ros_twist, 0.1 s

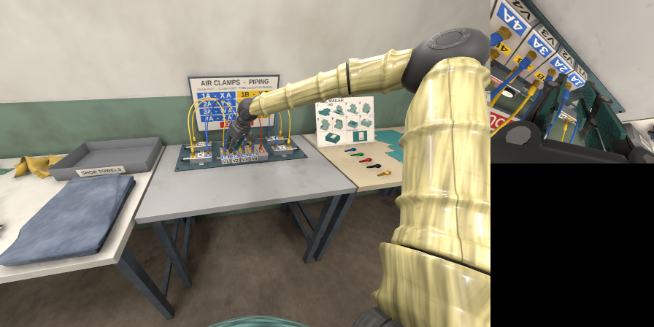R 832 -192 125, 44 21 -87, -44 90 0, 27. Base. Head -18 34. Camera 134 -28 512, 78 -26 -57, -32 -95 0

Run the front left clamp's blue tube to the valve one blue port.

twist: {linear: {x: -0.200, y: 0.003, z: 0.099}, angular: {x: 0.03, y: 0.03, z: 0.06}}
gripper: {position: 0.060}
cmd_vel: {linear: {x: 0.000, y: 0.000}, angular: {z: 0.00}}
head: {pan: 0.00, tilt: 0.00}
